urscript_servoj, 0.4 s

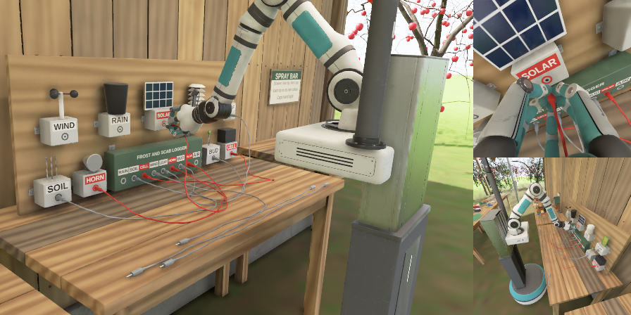R joints -7 36 122 15 -47 163, 718 39 237, 92 -7 -38, -38 -16 -91, 6, tips 0 -15 142, 10 -3 146, 5 7 142, -6 7 142, -11 -2 146. Torso joints 766. Base. Camera -370 1099 514, 58 -78 -25, -79 -60 6
servoj([-0.1291, 0.6344, 2.1244, 0.2580, -0.8123, 2.8530])
rq_move(246)
set_thumb([0.000, -0.015, 0.142])
set_index([0.010, -0.003, 0.146])
set_middle([0.005, 0.007, 0.142])
set_ring([-0.006, 0.007, 0.142])
set_little([-0.011, -0.002, 0.146])
set_torso([0.766])
set_base([0.000, 0.000, 0.0000])

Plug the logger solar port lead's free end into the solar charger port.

servoj([-0.1214, 0.6482, 2.0927, 0.2408, -0.7935, 2.8551])
rq_move(227)
set_thumb([0.000, 0.006, 0.128])
set_index([-0.027, 0.009, 0.110])
set_middle([-0.014, -0.018, 0.114])
set_ring([0.013, -0.018, 0.114])
set_little([0.026, 0.008, 0.111])
